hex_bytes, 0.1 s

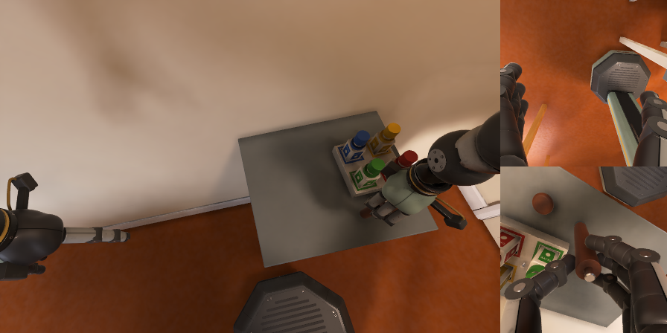R 271 543 146, -1 100 0, -72 -1 -69, 21, tips 0 -17 144, 23 11 145, 0 22 147, -23 10 145. L -333 429 45, 0 100 0, 98 0 22, 126, tips 0 76 145, 23 -74 147, 0 -74 147, -23 -74 147. Base. Camera 707, -5 91 41, 100 6 0

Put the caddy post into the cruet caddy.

82077F7187FB7FF72EF318008008008008008008008008008008008007FD7FA801800800800000800800800800800800800800800800800800800800800
